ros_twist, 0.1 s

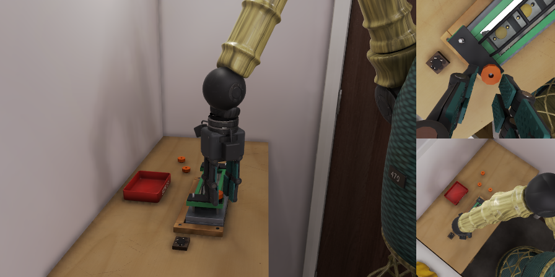R 563 -50 984, 1 0 -100, -94 -34 -1, 32. Camera 631 663 1364, -5 -94 -34, -100 5 1

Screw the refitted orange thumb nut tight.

twist: {linear: {x: -0.027, y: -0.038, z: 0.000}, angular: {x: 0.01, y: 0.01, z: 2.26}}
gripper: {position: 0.032}
